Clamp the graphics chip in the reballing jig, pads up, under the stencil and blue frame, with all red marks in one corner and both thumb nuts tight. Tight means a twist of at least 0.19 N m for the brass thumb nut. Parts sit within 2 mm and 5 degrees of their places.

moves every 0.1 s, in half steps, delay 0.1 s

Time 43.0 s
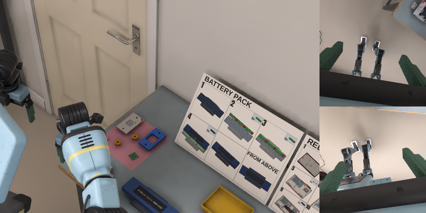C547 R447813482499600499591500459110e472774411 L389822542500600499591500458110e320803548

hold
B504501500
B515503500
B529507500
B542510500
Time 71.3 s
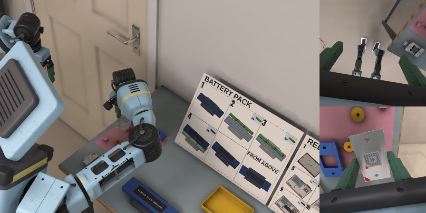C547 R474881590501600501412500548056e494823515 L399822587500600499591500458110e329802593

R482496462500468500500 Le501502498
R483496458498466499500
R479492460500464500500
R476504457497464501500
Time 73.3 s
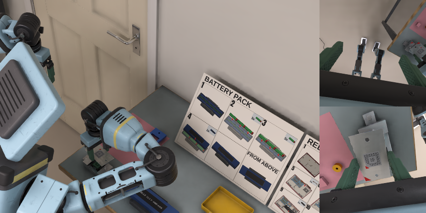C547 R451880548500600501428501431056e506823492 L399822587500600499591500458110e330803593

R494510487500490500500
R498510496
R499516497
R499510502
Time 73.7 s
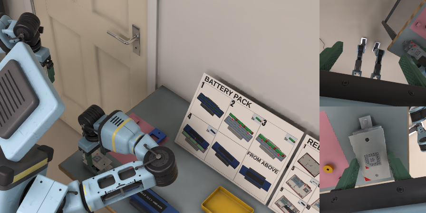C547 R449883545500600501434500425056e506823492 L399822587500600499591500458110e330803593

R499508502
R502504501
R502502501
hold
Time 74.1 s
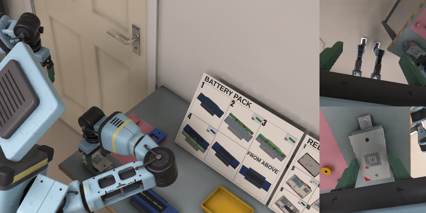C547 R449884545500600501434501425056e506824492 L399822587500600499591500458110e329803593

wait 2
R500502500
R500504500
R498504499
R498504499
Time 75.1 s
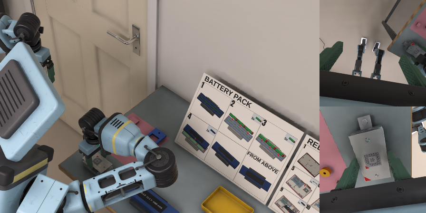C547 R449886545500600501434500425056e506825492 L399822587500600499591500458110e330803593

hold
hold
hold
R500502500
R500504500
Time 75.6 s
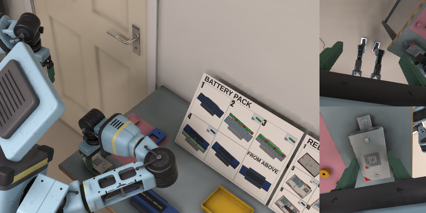C547 R449887545500600501434501425056e506825493 L399822587500600499591500458110e330803593

R501506498
R501508498
R500508500
R500508500
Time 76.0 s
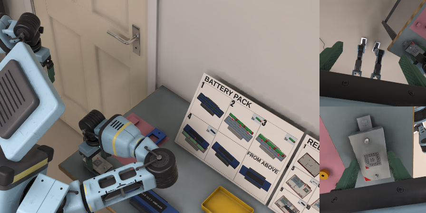C547 R449889545500600501434501425056e506826492 L399822587500600499591500458110e330803593

R500506500
R500506500
R500504500
R500504500
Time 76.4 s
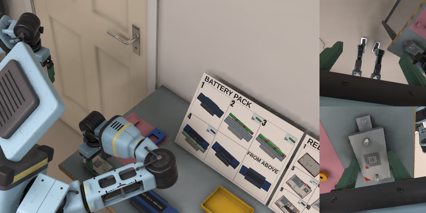C547 R449890545500600501434500425056e506826493 L399822587500600499591500458110e330803593

hold
hold
hold
R500500500500500500517
hold
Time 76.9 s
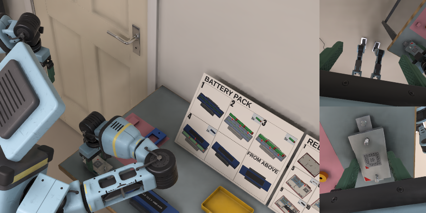C547 R449890545500600501434500425056e506827493 L399822587500600499591500458110e330803593

hold
hold
hold
hold
R500490500
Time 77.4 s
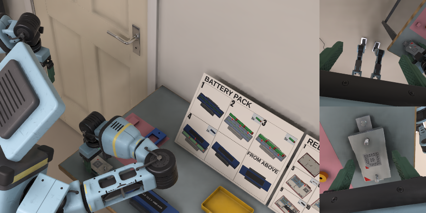C547 R449890545500600501434500425073e506827493 L399822587500600499591500458110e330803593

R500480500
R499474502
R500476500
R500476500
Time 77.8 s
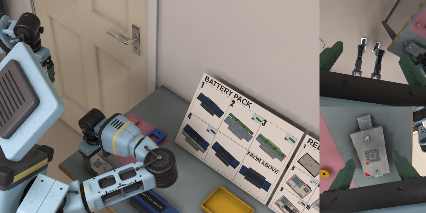C547 R449886545500600501434500425073e506825492 L399822587500600499591500458110e330803593

R502478501
R502482501500498500500
R506484501500496500500
R512486507500490500500
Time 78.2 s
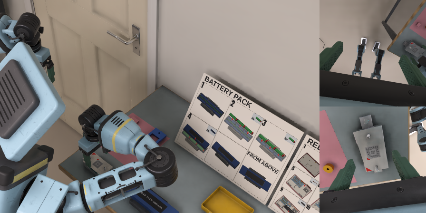C547 R449882545500600501435501424073e506823492 L399822587500600499591500458110e330803593

R518490513500482500500
R523492516500478500500
R527494518500476500500
R530496520500472500500
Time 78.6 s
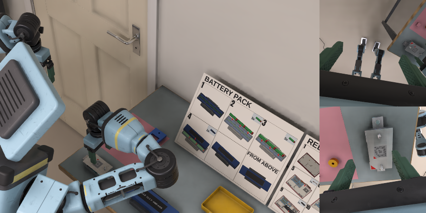C547 R454879548499600501445500416073e506823491 L399822587500600499591500458110e330803593

R534498522500470500500
R535498523500468500500
R537500524500466500500
R539500525500464500500
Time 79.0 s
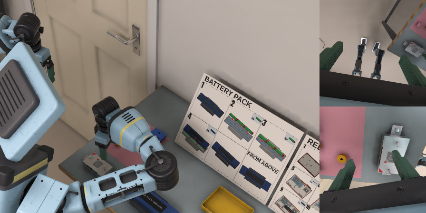C547 R461879552499600501466500406073e507825489 L399822587500600499591500458110e330803593

R540500527500464500500e500498500
R541500528500464500500
R541500528501462498500
R540502527501462498500
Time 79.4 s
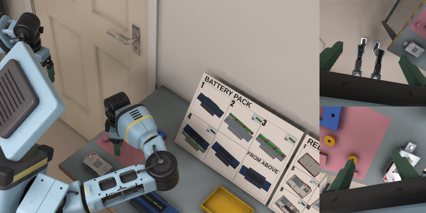C547 R470879558498600500493500400073e507825489 L399822587500600499591500458110e329802593

R540502530500462500500
R541502528500462500500
R542500527500462500500
R542500527501462498500
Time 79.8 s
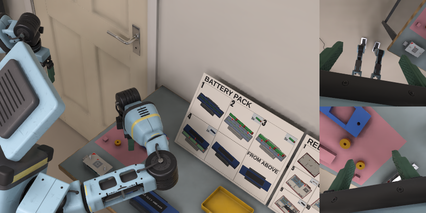C547 R478879564499600500522500402073e507827491 L399822587500600499591500458110e329802593

R542502527501462498500
R539506525500464500500
R536508525500466500500
R534510524500468500500e494500515
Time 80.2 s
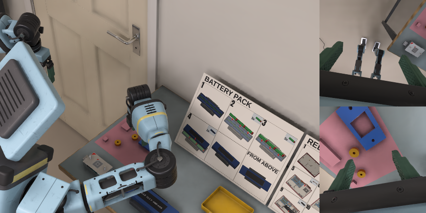C547 R487880569499600499548500412073e506828494 L399822587500600499591500458110e329802593

R534512524501470498500
R531514522501472498500
R527520518500474500500
R525514517502478501500
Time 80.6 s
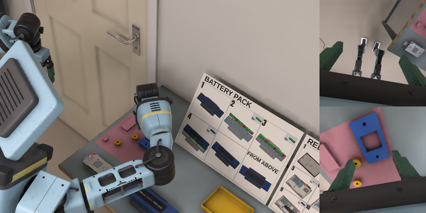C547 R494883574499600499567500425073e505829497 L399822587500600499591500458110e329802593

R522514515500480500500
R511514509501488498500
R505512503501496498500
R503508499
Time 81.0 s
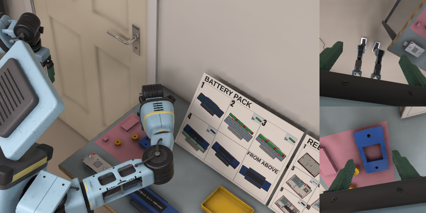C547 R498886576499600499575500434073e504830499 L399822587500600499591500458110e329802593

R500506500
hold
hold
hold
R500506500
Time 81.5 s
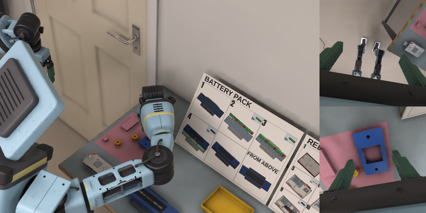C547 R498887576499600499575500434073e504831499 L399822587500600499591500458110e329802593

R500514500
R500520500
R500520500
R500518500
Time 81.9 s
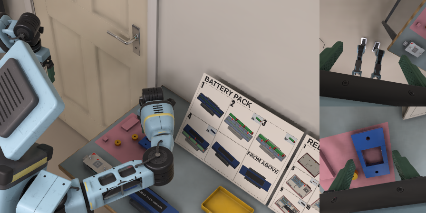C547 R498890576499600499575500434073e504832499 L399822587500600499591500458110e329802593

R500514500
R500510500
R500506500
R500504500
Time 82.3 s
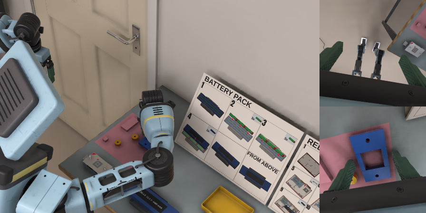C547 R498893576499600500575500434073e504833499 L399822587500600499591500458110e329802593

hold
hold
hold
R500500500500500500494
hold
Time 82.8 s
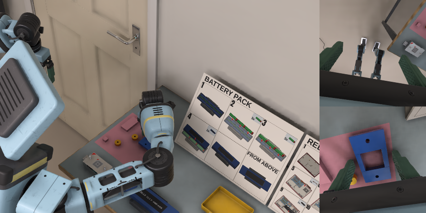C547 R498893576499600500575500434073e504834499 L399822587500600499591500458110e329802593

R500500500500500500494
hold
R500500500500500500494
hold
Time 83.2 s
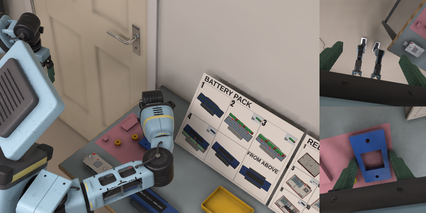C547 R498893576499600500575500434056e504834499 L399822587500600499591500458110e329802593

R500500500500500500494
hold
hold
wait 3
R500486500
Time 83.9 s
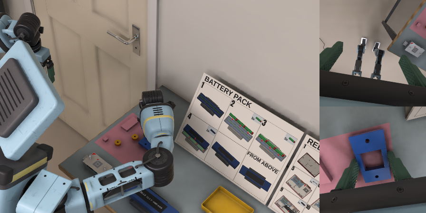C547 R498893576499600500575500434056e504834499 L399822587500600499591500458110e329802593

R500470500
R500464500
R500466500
R498468499500502500500
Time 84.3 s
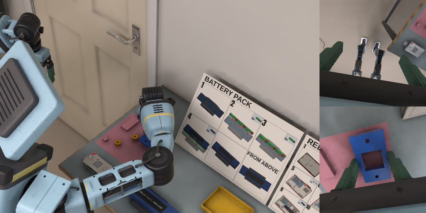C547 R498888576499600499575500434056e504832499 L399822587500600499591500458110e329802593

R495472497500506500500
R486474492500512500500
R479476488500518500500
R475478483499522502500
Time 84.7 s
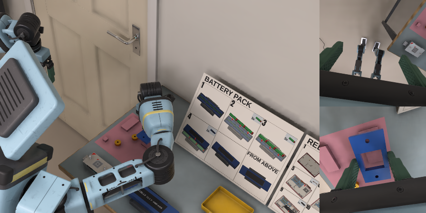C547 R496882575499600500570500429056e504829498 L399822587500600499591500458110e329802593

R472482480499524502500
R471486479500528500500
R466490478500530500500
R465494477500532500500
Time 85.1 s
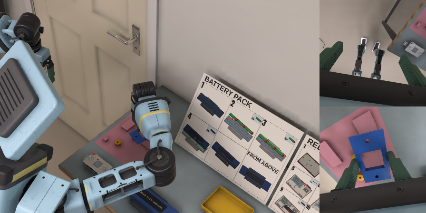C547 R490878571499600500555500416056e505828496 L399822587500600499591500458110e329802593

R464496475500532500500e504490484
R463498472499534502500
R460500473499536502500
R460504473500538500500
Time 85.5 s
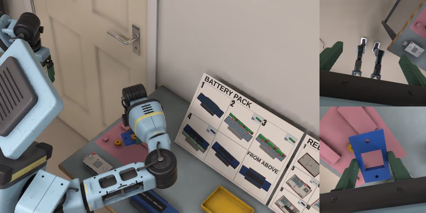C547 R482878566499600500532500405056e506826492 L399822587500600499591500458110e329801593

R460500473500538500500
R459500472500538500500
R457500471500538500500
R458500473499538502500
